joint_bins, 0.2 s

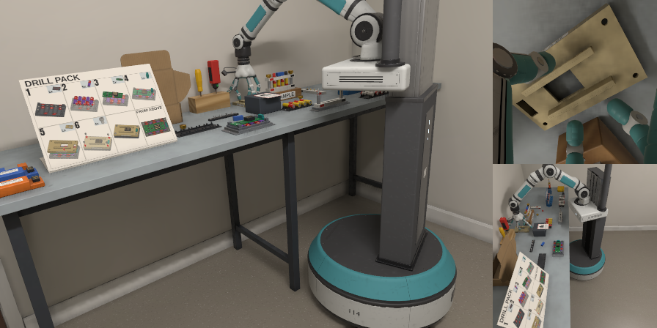R joints 5 46 84 0 50 105, 673 -59 866, 0 0 -100, -34 -94 1, 66, tips 0 -41 147, 109 -35 132, 24 33 147, -24 33 147, -113 -37 129. Torso joints 668. Base. Camera -376 1472 1183, 54 -77 -34, -83 -55 -8

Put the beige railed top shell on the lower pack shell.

128 132 128 128 124 128 106 128 128 128 128 128 128 128 128 128 128 128 128 128 128 128 128 128 128 128
